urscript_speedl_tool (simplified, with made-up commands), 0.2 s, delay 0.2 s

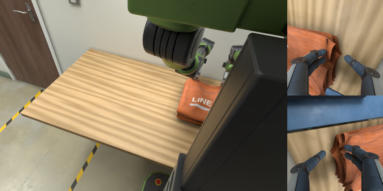R 579 754 870, -10 95 -30, -37 -32 -87, 47, tips 0 -32 146, 12 31 147, -12 32 147. L 394 755 928, -10 95 -30, 23 32 92, 46, tips 0 32 145, 12 -31 147, -12 -31 147. Base. Camera 843, 4 72 69, 100 -6 0

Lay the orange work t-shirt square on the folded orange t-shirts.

right: speedl(in_tool([0.002, -0.005, -0.022, 0.14, -0.02, -0.01]), a=5)
right: rq_move(160)
right: set_thumb([0.000, 0.000, 0.000])
right: set_index([0.000, 0.000, 0.000])
right: set_middle([0.000, 0.000, 0.000])
left: speedl(in_tool([0.000, 0.003, -0.022, -0.13, -0.01, 0.00]), a=5)
left: rq_move(161)
left: set_thumb([0.000, 0.000, 0.000])
left: set_index([0.000, 0.000, 0.000])
left: set_middle([0.000, 0.000, 0.000])
set_base([0.000, 0.000, 0.00])
